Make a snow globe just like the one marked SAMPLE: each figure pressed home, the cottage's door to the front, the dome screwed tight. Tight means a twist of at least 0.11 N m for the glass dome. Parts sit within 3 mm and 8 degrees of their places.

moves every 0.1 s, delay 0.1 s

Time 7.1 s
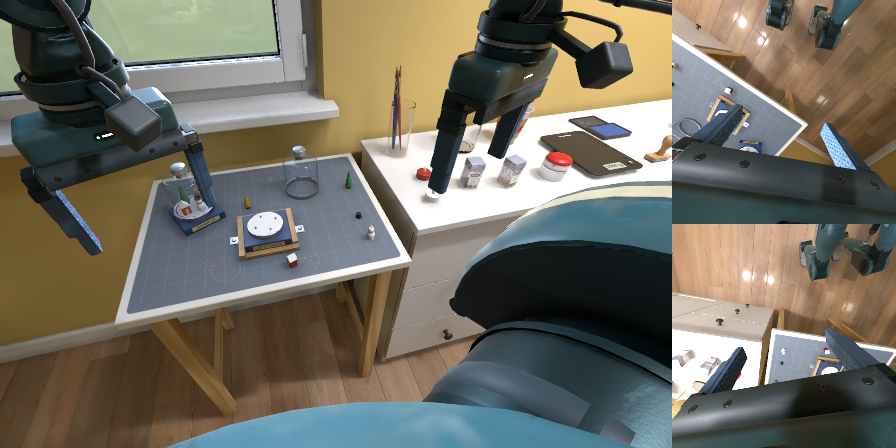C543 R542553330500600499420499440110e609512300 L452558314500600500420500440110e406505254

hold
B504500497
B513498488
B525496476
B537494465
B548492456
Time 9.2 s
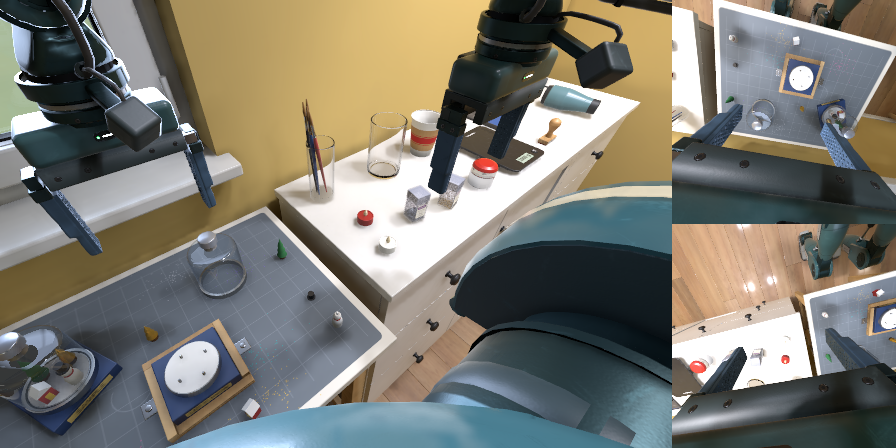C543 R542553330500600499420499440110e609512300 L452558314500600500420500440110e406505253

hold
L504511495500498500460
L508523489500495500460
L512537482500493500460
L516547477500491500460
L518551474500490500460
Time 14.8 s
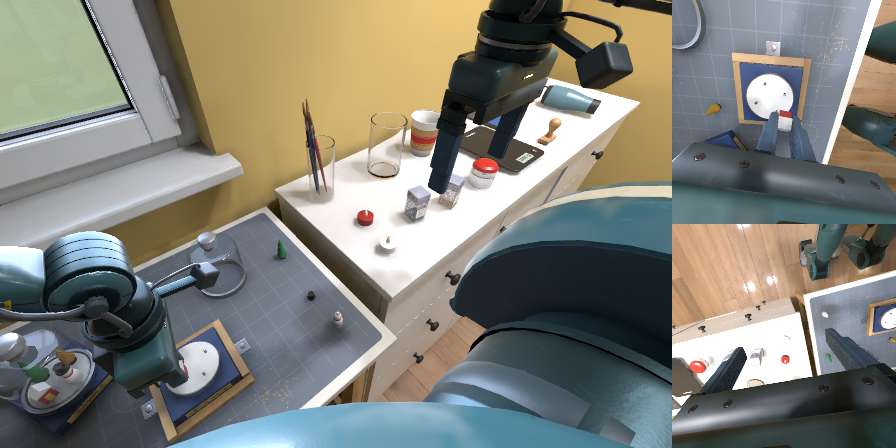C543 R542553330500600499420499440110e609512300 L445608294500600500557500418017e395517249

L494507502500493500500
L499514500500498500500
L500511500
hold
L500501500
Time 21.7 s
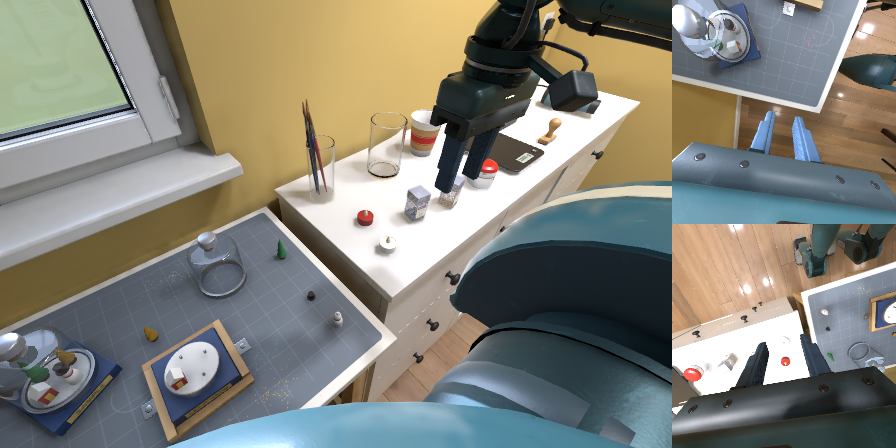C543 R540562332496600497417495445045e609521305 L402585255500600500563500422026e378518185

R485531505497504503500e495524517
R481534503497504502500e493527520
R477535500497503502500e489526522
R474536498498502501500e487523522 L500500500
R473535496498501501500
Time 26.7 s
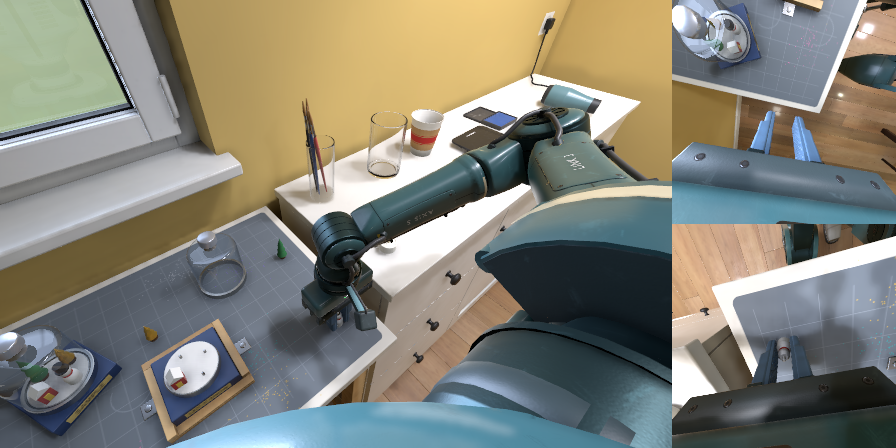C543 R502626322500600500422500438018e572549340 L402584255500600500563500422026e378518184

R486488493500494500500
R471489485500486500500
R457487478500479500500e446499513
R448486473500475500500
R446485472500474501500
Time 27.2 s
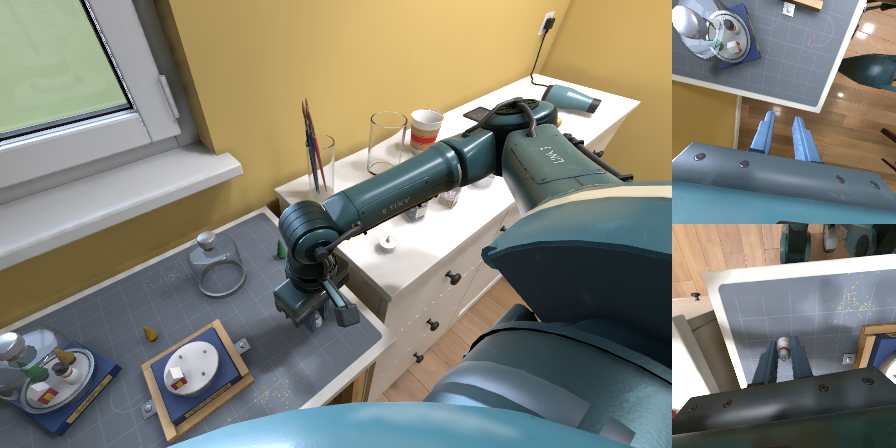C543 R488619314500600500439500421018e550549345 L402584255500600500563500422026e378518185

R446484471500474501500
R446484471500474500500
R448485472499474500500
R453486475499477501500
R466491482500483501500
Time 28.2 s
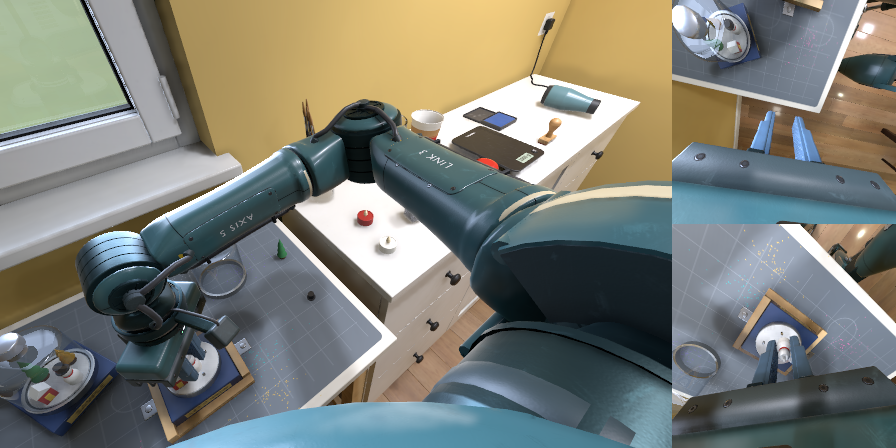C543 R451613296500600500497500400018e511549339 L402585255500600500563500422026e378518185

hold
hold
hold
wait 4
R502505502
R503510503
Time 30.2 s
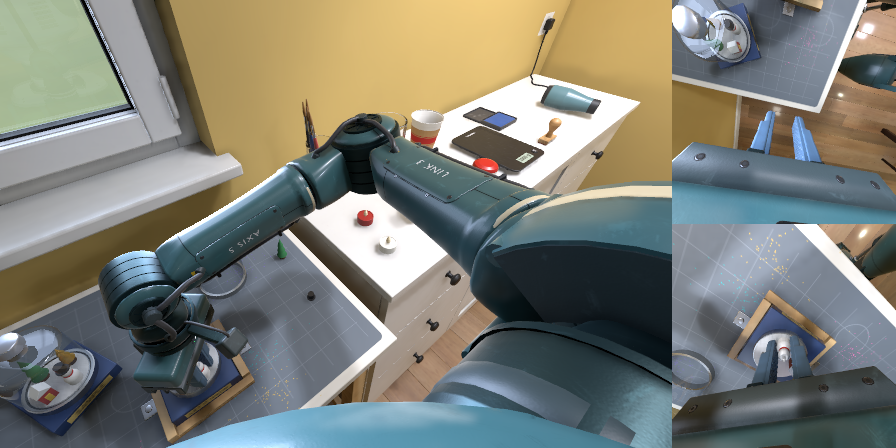C543 R452620297500600500497500400018e512552339 L402585255500600500563500422026e378518185

R500510500
R500511500
hold
R500507500
R500503500
R500500500
R500498500
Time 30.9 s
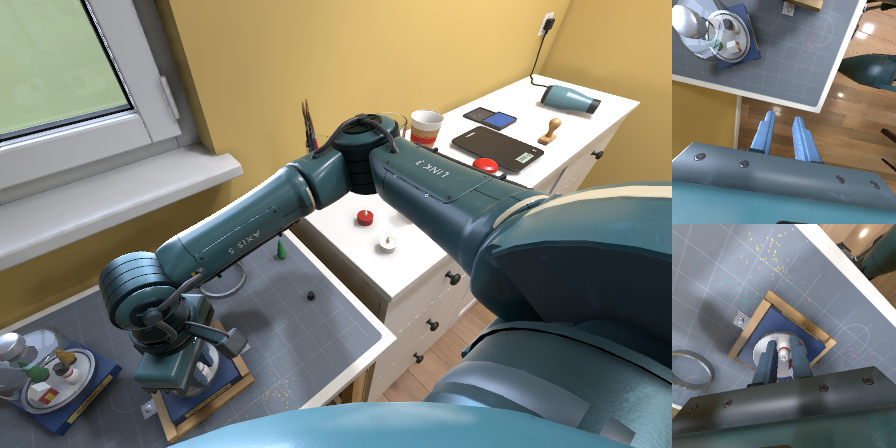C543 R452620297500600500497500400018e512552339 L402585255500600500563500422026e378518185

R500497500
hold
hold
hold
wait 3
R500501500
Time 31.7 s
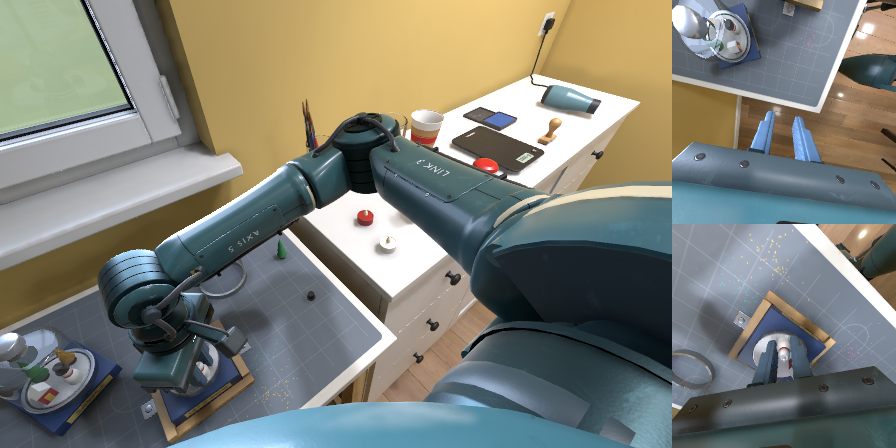C543 R452619297500600500497500400018e512552339 L402585255500600500563500422026e378518185

R500503500500500500510
R500502500500500500509
R500501500
hold
hold
hold
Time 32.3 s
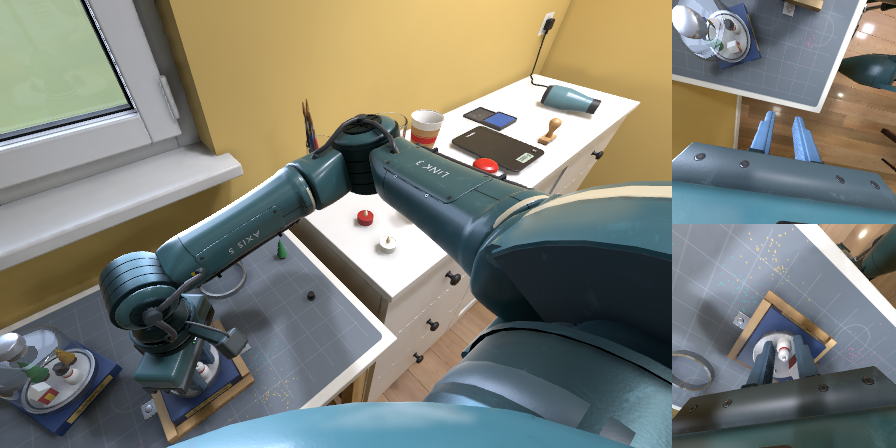C543 R452620297500600500497500400027e512552339 L402585255500600500563500422026e378518185

hold
R500489500
R501478501500501500513
R506473507500504500500
R513475515500509500500
R524486526500515500500
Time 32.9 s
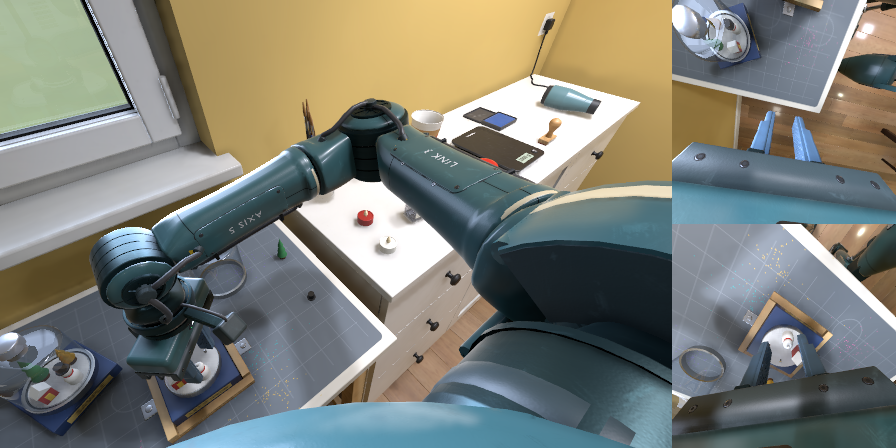C543 R455610300500600500490500401040e516547342 L402585255500600500563500422026e378518185

R533498535500521500500
R537505540500524500500
R538506541500525500500
R539506541500525499500
R539506541500525499500e551495500
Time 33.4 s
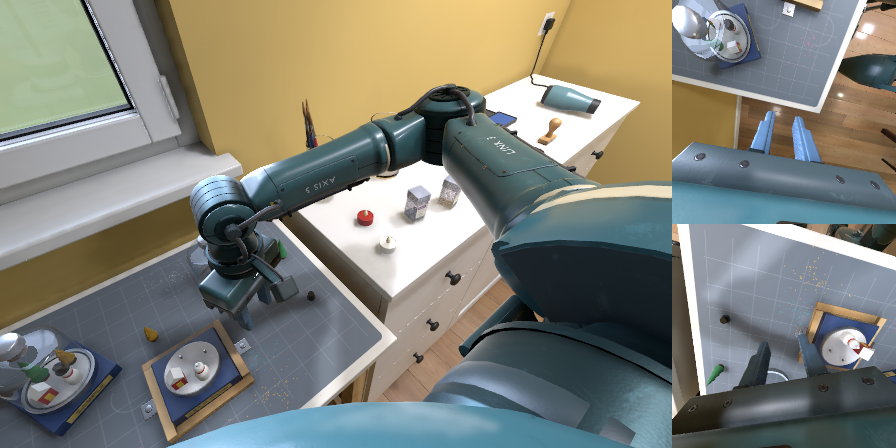C543 R474611320500600500448499414040e544546346 L402585255500600500563500422026e378518184

R537506539500524499500
R533505536501522500500
R526504527501516499500
R516502517500510499500
R507501508500505500500
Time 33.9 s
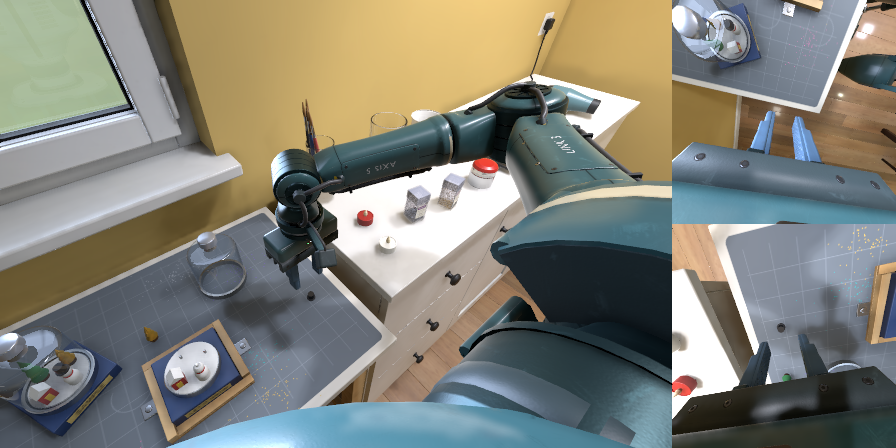C543 R489613335500600500423500436040e561545344 L402585255500600500563500422026e378518184

hold
hold
hold
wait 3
R499511499
R498522498
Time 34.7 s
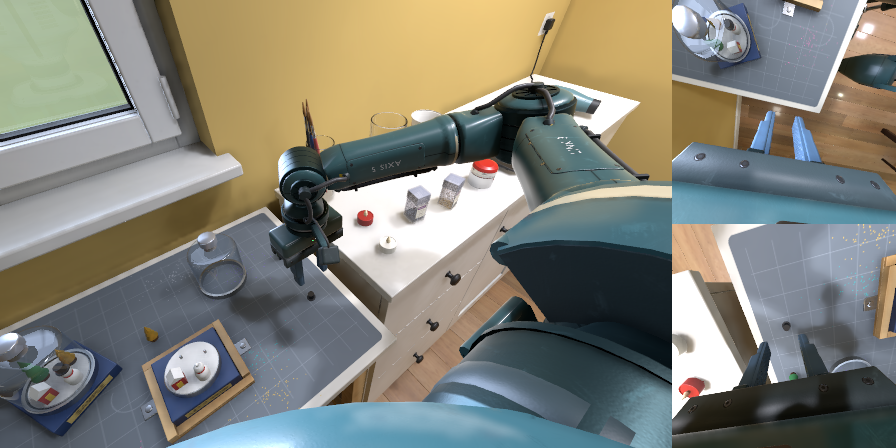C543 R490613337500600500421500438040e563545344 L402585255500600500563500422026e378518185

R498530498
R499533498
R500527499
R500517499
R500508500
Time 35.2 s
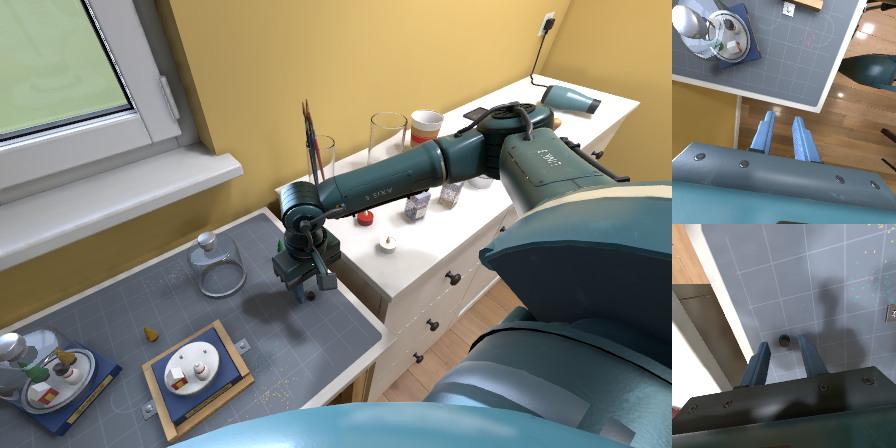C543 R490628336500600500421500438040e560552343 L402585255500600500563500422026e378518185

hold
hold
hold
R500499500500500500460
hold
hold
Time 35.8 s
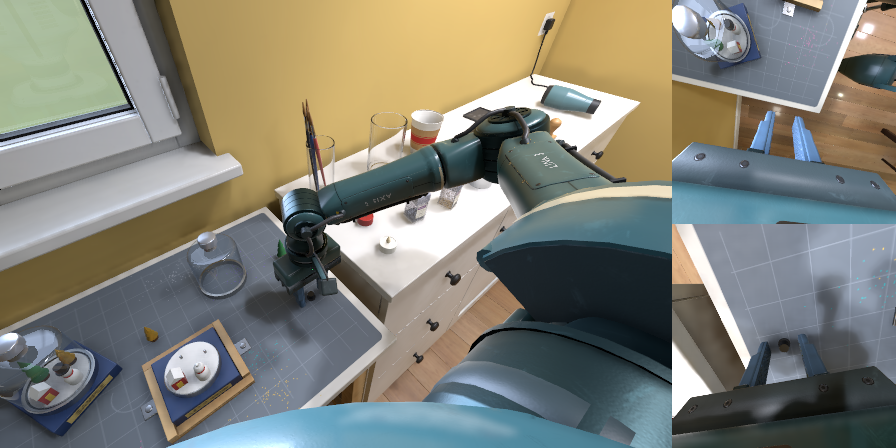C543 R490629336500600500421500438035e560552343 L402585255500600500563500422026e378518185

hold
hold
hold
hold
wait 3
R499490500
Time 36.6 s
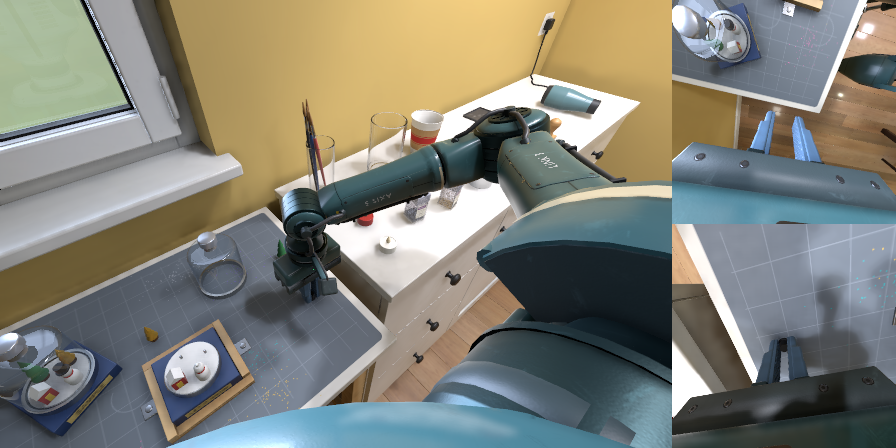C543 R490629336500600500421500438011e560552343 L402585255500600500563500422026e378518185

R499480500
R495481496
R489486488500501500500
R477485476500503500500e474497505
R467480466500505500500e462496506
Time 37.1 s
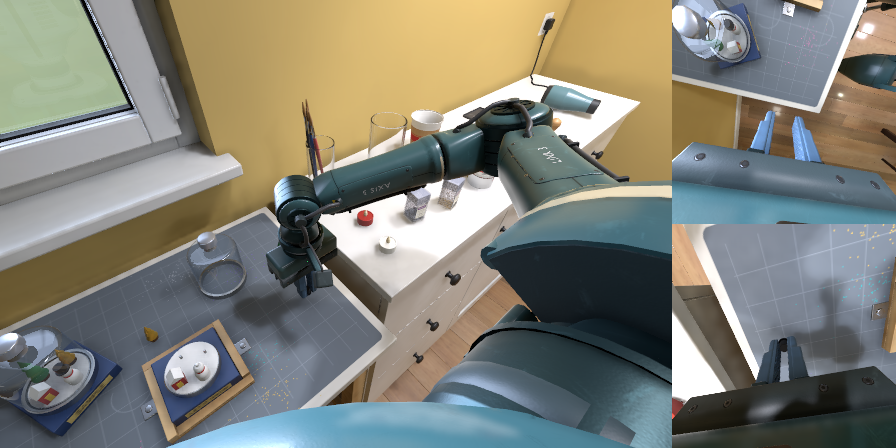C543 R487622334500600500421500439011e559550344 L402585255500600500563500422026e378518185

R462477460500505500500e452497504
R460476458499505500500e448496501
R460476457499505501500
R460476457499505501500
R462477459499505500500
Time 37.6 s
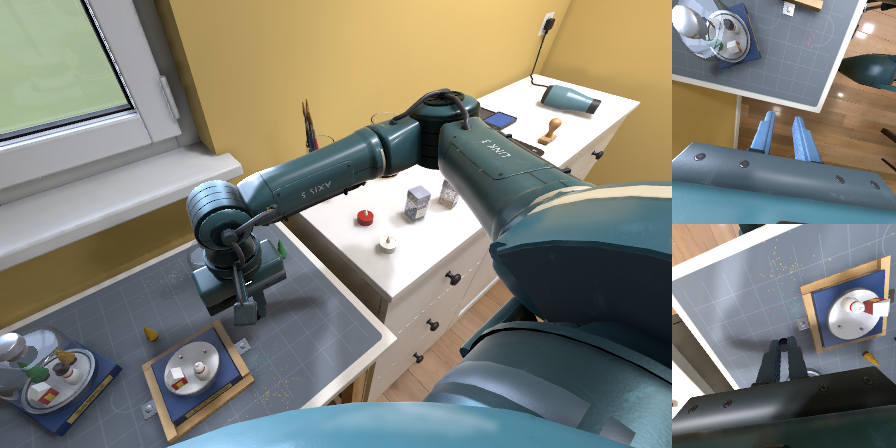C543 R465609311500600500415500447011e528547345 L402585255500600500563500422026e378518185

R465479462499505500500
R474486472500504501500
R485495483
R493506493
R498514498
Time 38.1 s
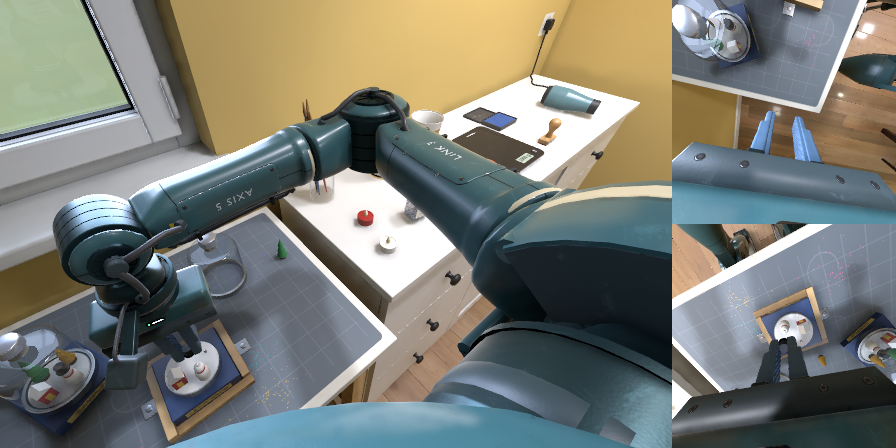C543 R451602296500600500412500453011e511546340 L402585255500600500563500422026e378518185

R500512500
hold
hold
hold
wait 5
R502505501
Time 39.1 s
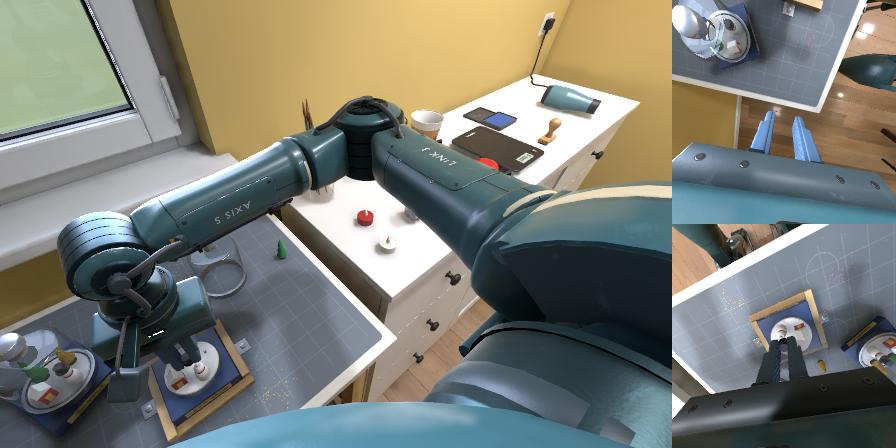C543 R451605296500600500412500452011e512547340 L402585255500600500563500422026e378518185

R504510502
R503510501
R501508500
R500507500
R500506500
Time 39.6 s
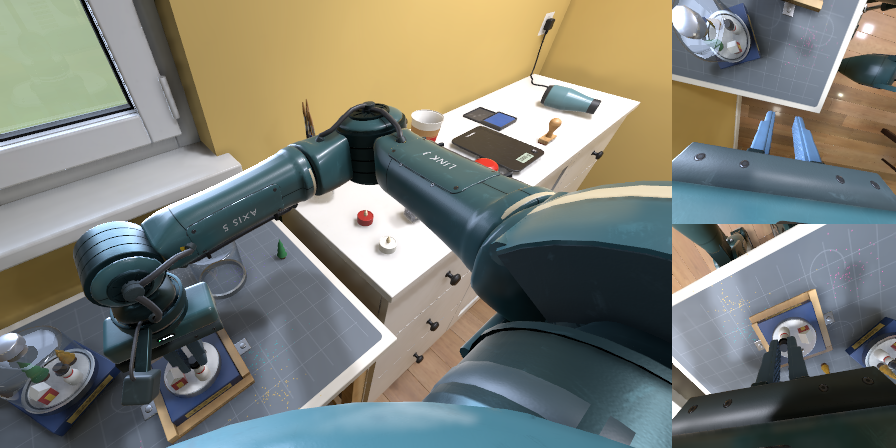C543 R452610297500600500412500452011e513549340 L402585255500600500563500422026e378518185

R500503500
R500501500
hold
hold
R500503500
R500507500
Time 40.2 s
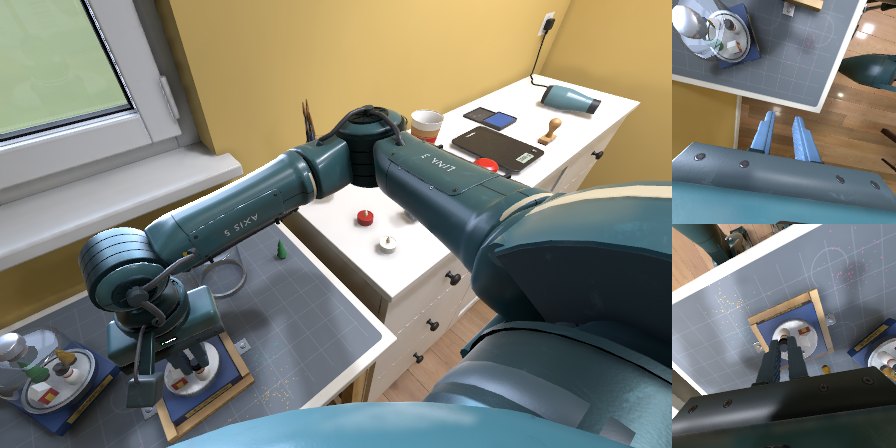C543 R452611297500600500412500452011e513550340 L402585255500600500563500422026e378518185

R500508500
R501510500
R501511500
R501510500
R501507500
R501503500
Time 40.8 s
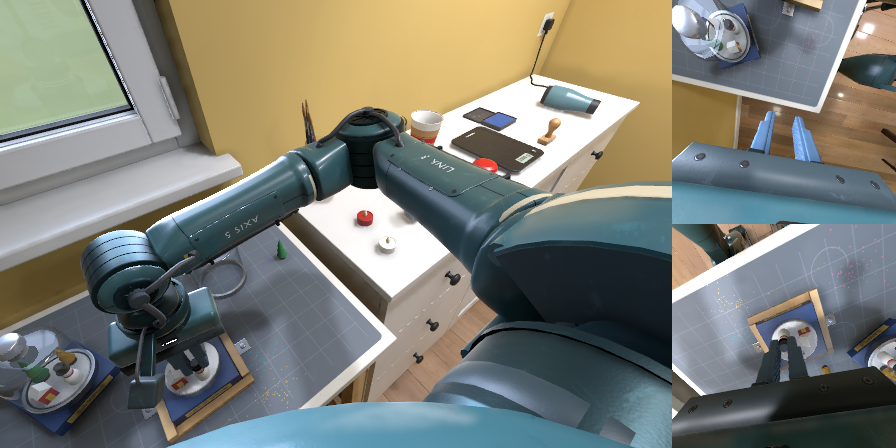C543 R452612297499600500412500452011e513550340 L402585255500600500563500422026e378518185

R501500500
R500498500
R500497500
hold
hold
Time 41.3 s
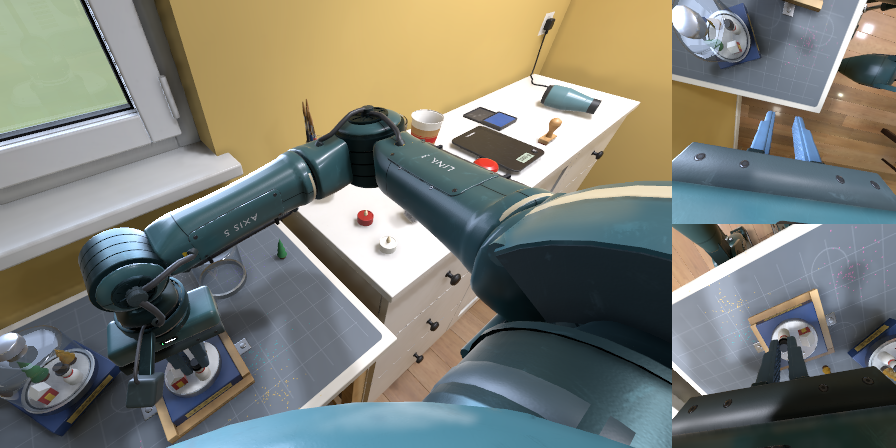C543 R452611297500600500412500452011e513550340 L402585255500600500563500422026e378518185

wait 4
R500501500
R500503500500500500510
R500502500500500500509
hold
hold
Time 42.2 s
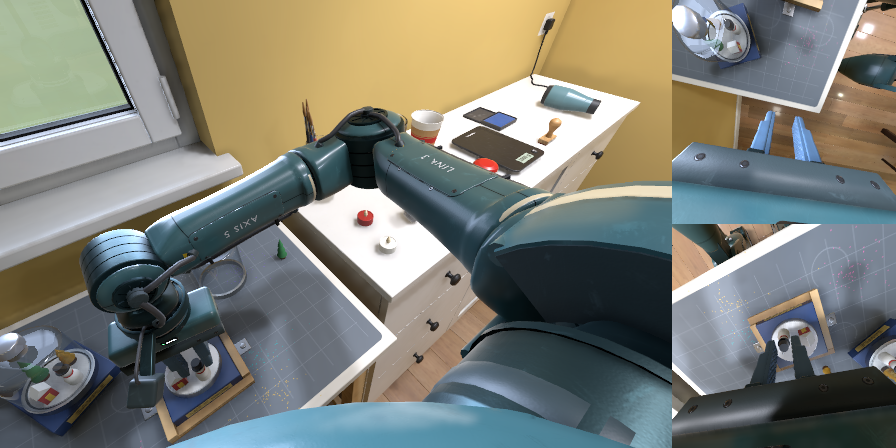C543 R452612297500600500412500452020e513550340 L402585255500600500563500422026e378518185

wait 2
R490501506500500500525
R478502514
R465502522
R455502528
R451503530
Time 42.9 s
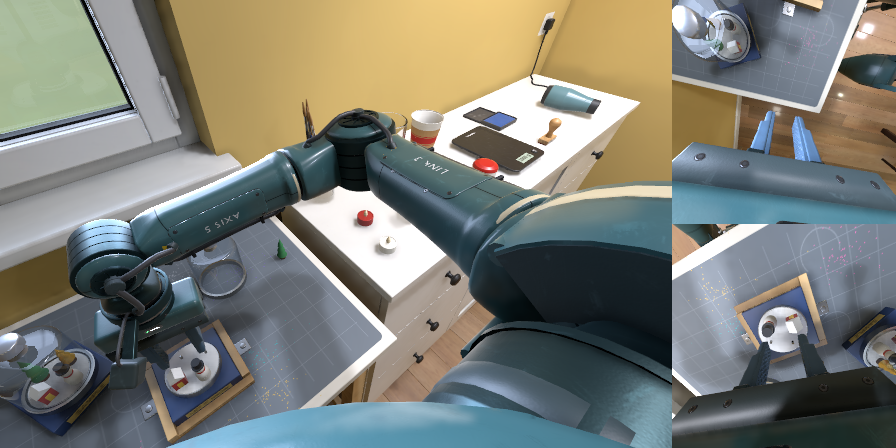C543 R443612302500600500412500452044e508550338 L402585255500600500563500422026e378518185

R454503529500500499500
R465502523
R477501514
R489501507
hold
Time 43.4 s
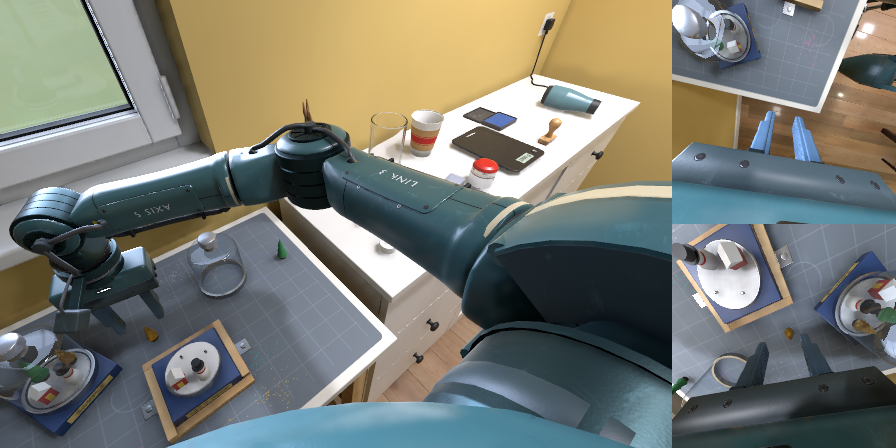C543 R422613316501600499412500453045e495550329 L402585255500600500563500422026e378518185

hold
R500500500
hold
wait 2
R498510500
R497522501
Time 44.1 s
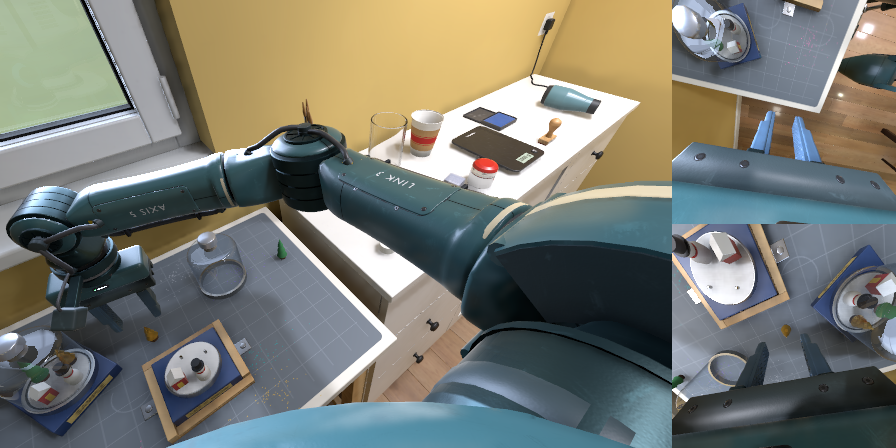C543 R421613316500600500412500453045e494551328 L402585255500600500563500422026e378518185

R498530500
R499532501
R499526500
R500517499
R501508500
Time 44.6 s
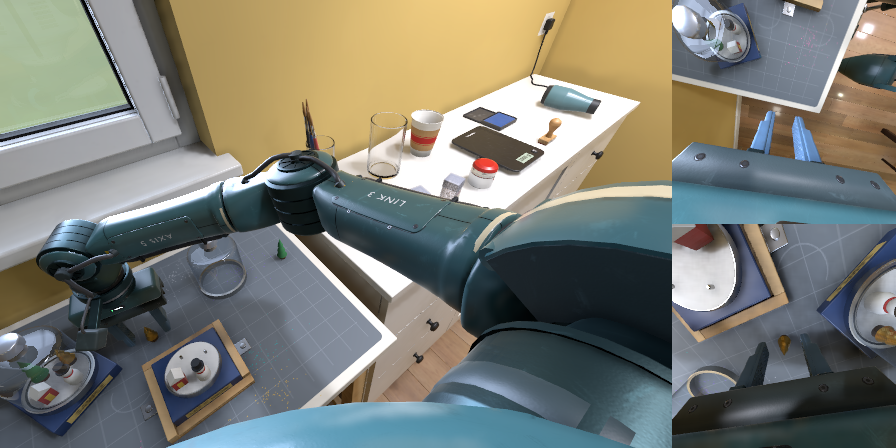C543 R420628317500600500412500453045e492558325 L402585255500600500563500422026e378518185

hold
hold
hold
R499500500500500500460
R499500500500500500460
R500500500500500500460
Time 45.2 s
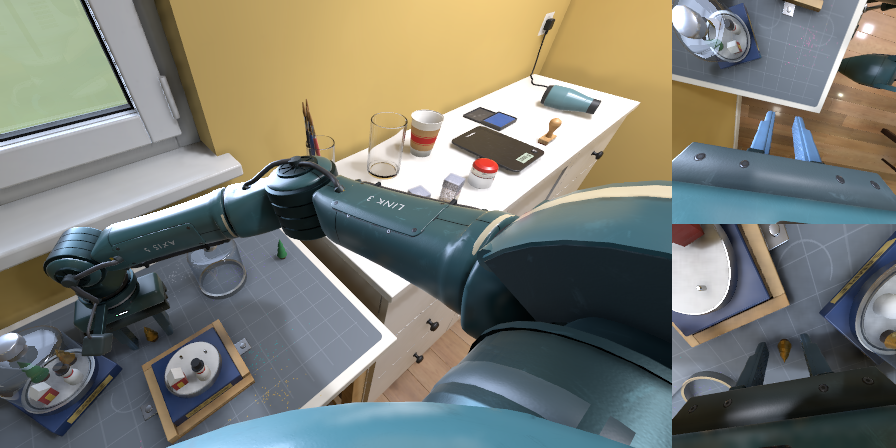C543 R420629317500600500412500453037e492558325 L402585255500600500563500422026e378518185

R500500500500500500467
hold
hold
hold
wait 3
R500490500
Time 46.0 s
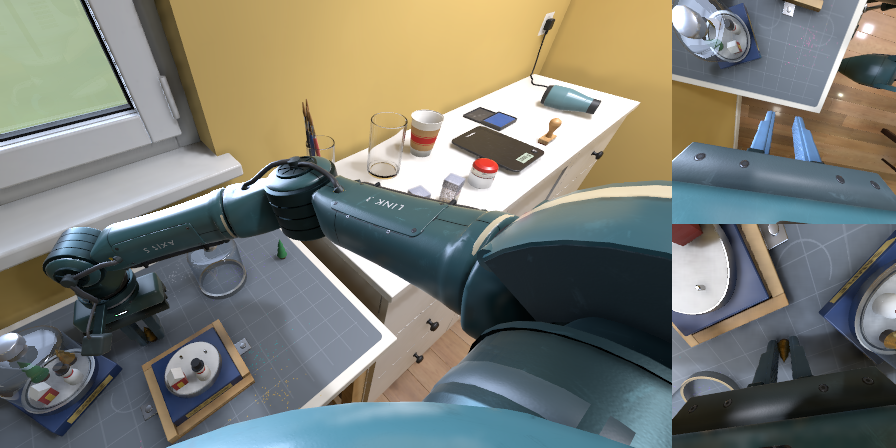C543 R420629317500600500412500453017e492558325 L402585255500600500563500422026e378518185

R501482500
R503482500
R508487497
R519486493
R531483489
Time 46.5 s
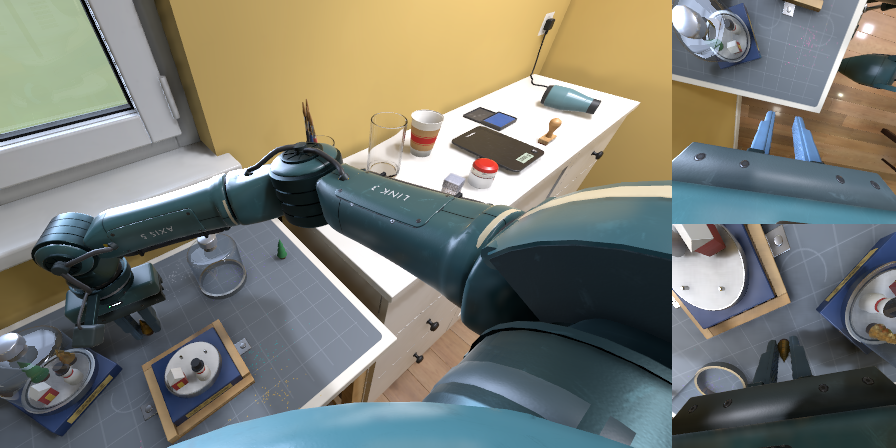C543 R423622316500600500412500453017e497554329 L402585255500600500563500422026e378518185

R539479486500500500500
R543478484
R542479485
R536482487
R524490491
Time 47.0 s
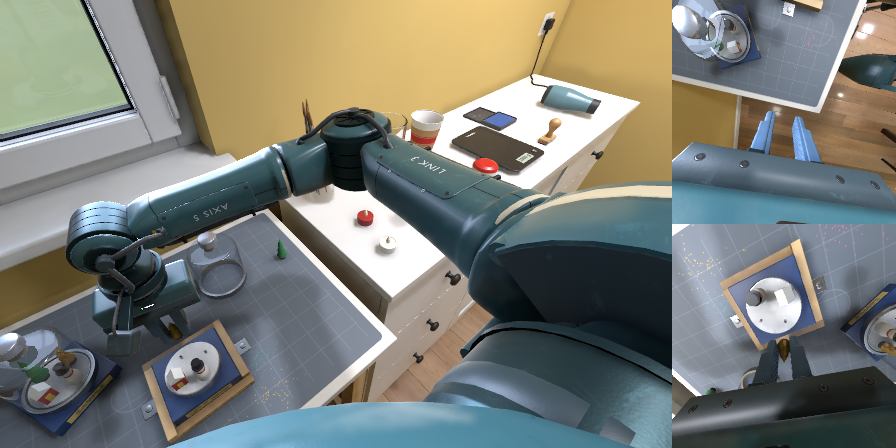C543 R442612308500600500412500452017e510549338 L402585255500600500563500422026e378518185

R513499495500500500500
R505509498
R501514500
R500510500
hold
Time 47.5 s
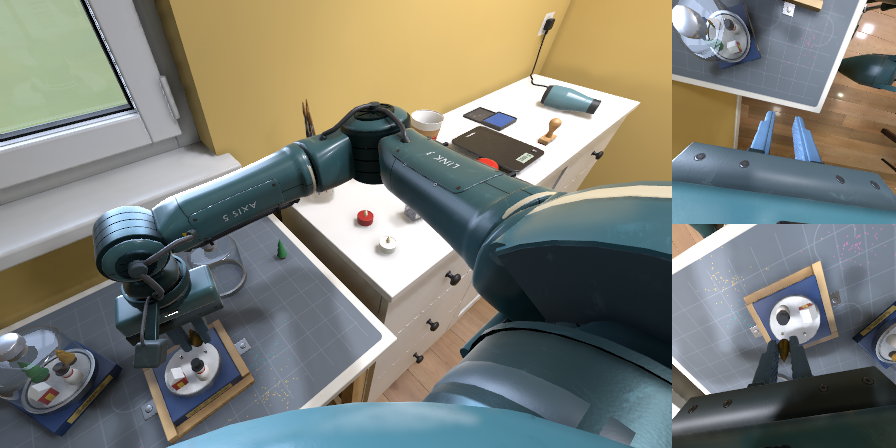C543 R449613306500600500412500452017e514550340 L402585255500600500563500422026e378518185

hold
hold
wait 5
R501505500
R503511499
R502511499
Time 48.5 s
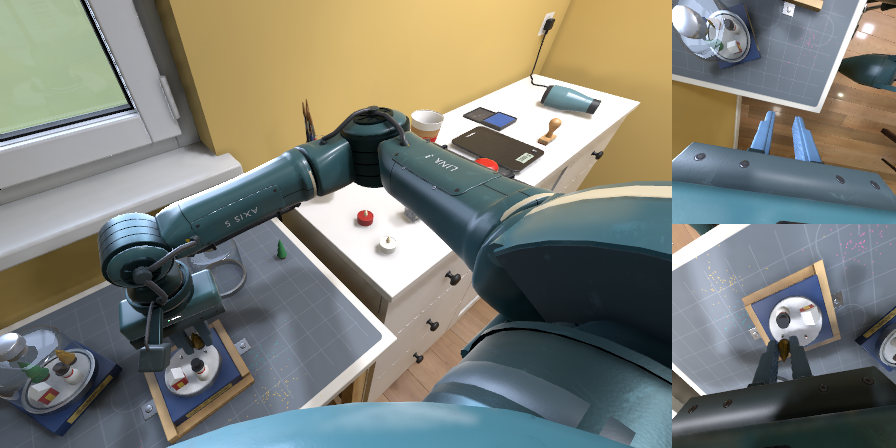C543 R450616305500600500412500452017e515551340 L402585255500600500563500422026e378518185

R501508500
R500507500
R500506500
R500504500
hold
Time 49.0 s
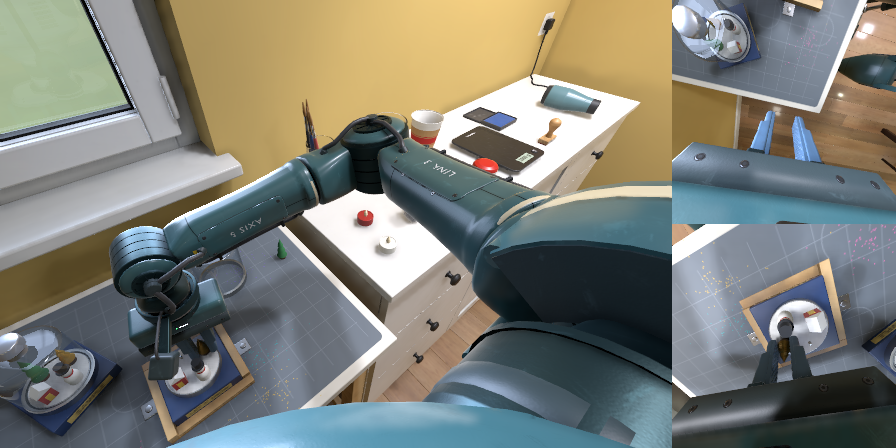C543 R450619305500600500412500452017e515553340 L402585255500600500563500422026e378518185

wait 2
R500503500
R500506500
R500509500
R500511500
R500511500
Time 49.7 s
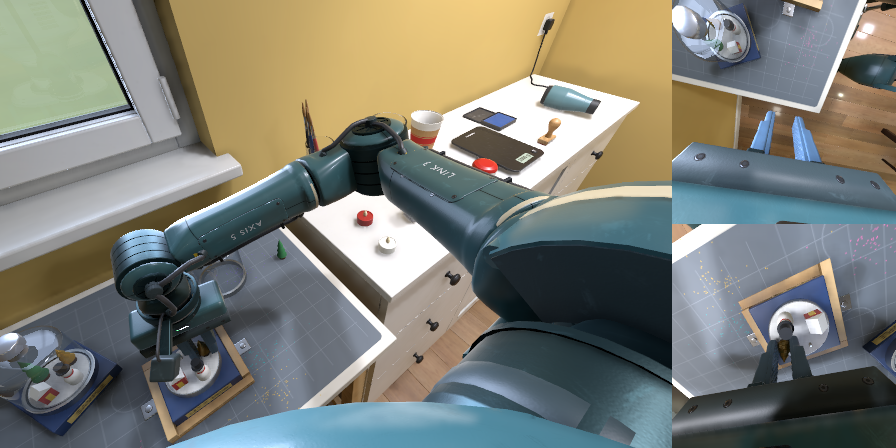C543 R450620305500600500412500452017e514553340 L401585255500600500563500422026e377518185

R500510500
R500507500
R500503500
R500500500
R500498500
R500497500
hold
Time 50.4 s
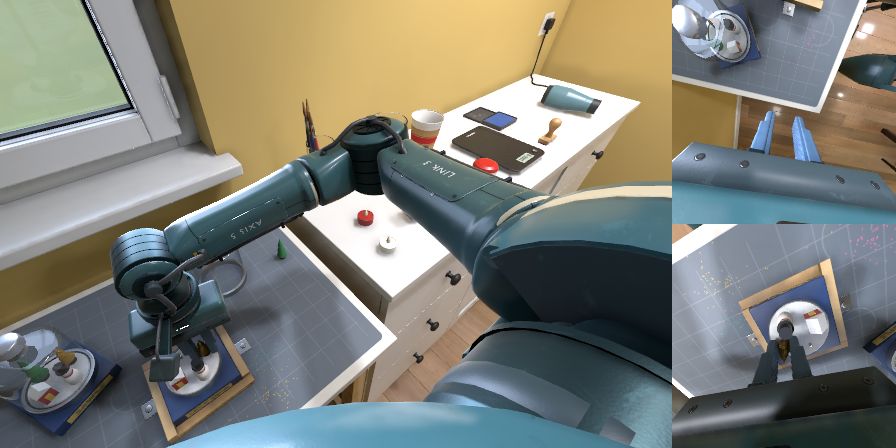C543 R450619305500600500412500452017e515553340 L402585255500600500563500422026e378518185

hold
hold
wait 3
R500501500
R500503500500500500510
hold
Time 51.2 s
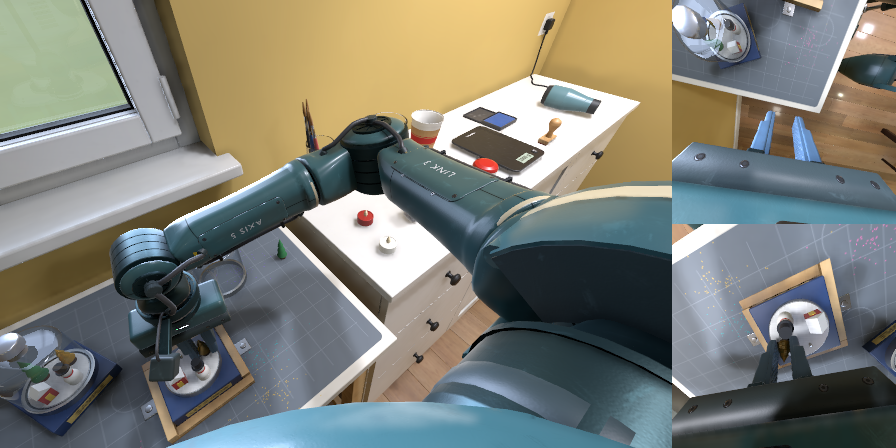C543 R450620305500600500412500452022e515553340 L402585255500600500563500422026e378518185

hold
hold
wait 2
R500488500
R500474502
R503460508
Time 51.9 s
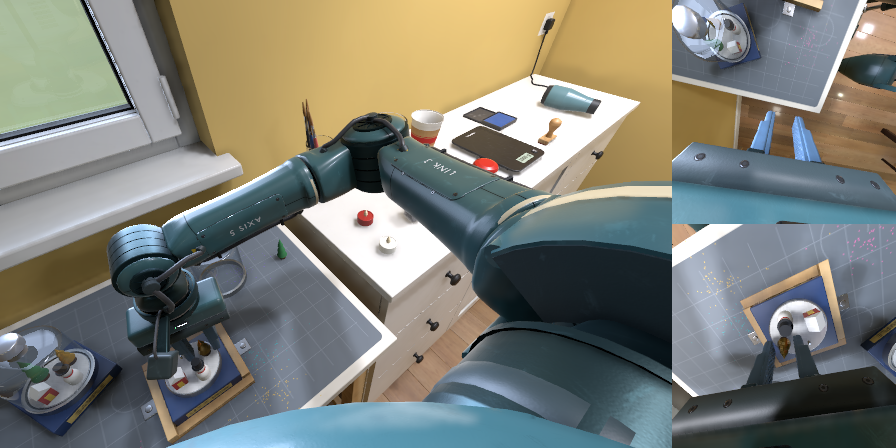C543 R450616305500600500412500452027e515552340 L402585255500600500563500422026e378518185

R507453517500500500519
R512461533
R517476546
R521490554
R522498555500500499500
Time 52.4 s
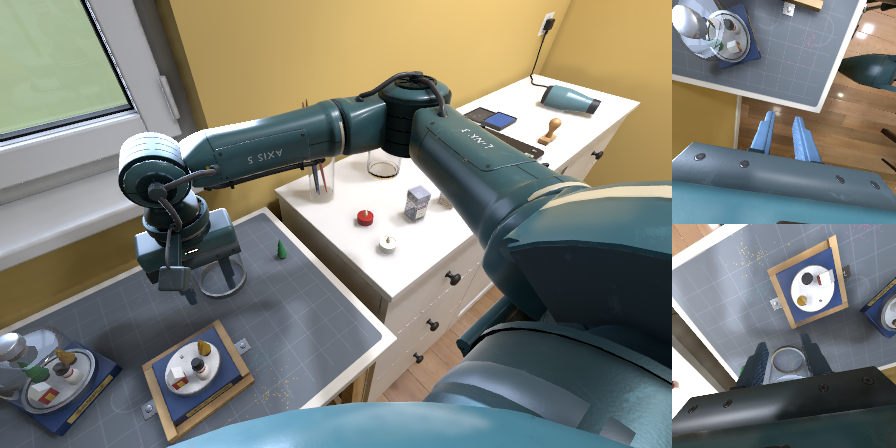C543 R456598321499600500412500452046e525542345 L402585255500600500563500422026e378518185

R522501556
R522501556
R522503556
R521508553
R517522543500500499500
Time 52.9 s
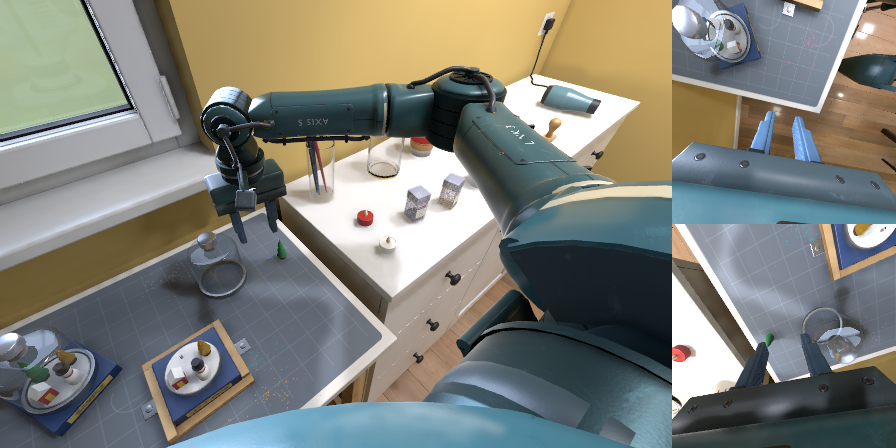C543 R469599354499600500412499452046e544542347 L402585255500600500563500422026e378518185

R513534532
R507533518
R503525506
R500513500
hold
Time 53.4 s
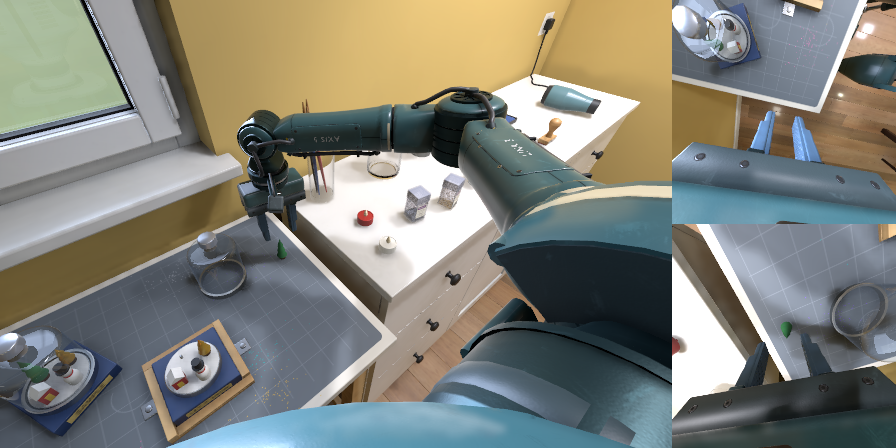C543 R473613363500600499412500452046e545547346 L402585255500600500563500422026e378518185

R500501500
hold
hold
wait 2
R499510499
R498521499
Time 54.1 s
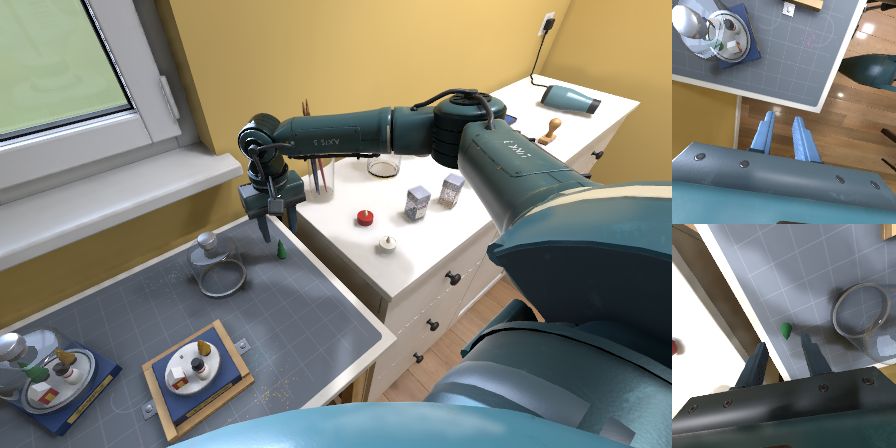C543 R473613363500600500412500453046e544548346 L402585255500600500563500422026e378518185

R498530499
R499532499
R500526499
R500517499
R500508499
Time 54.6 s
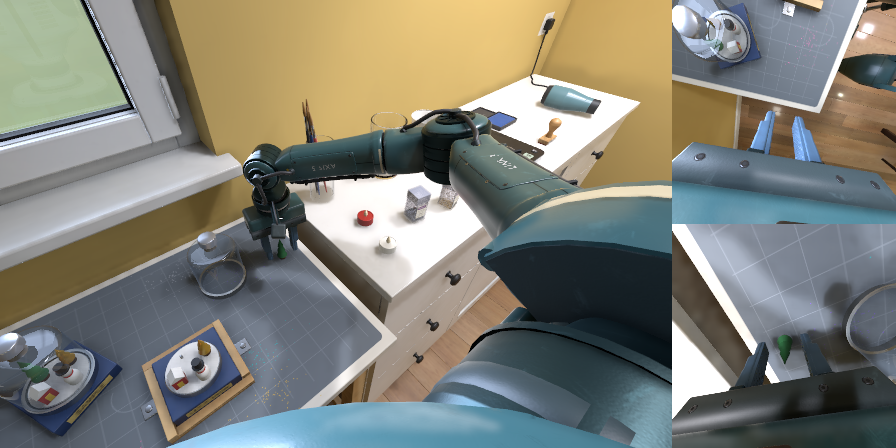C543 R472628363500600500412500453046e542555345 L402585255500600500563500422026e378518185

R500502500
R500500501
hold
R500500500500500500460
R500500500500500500460
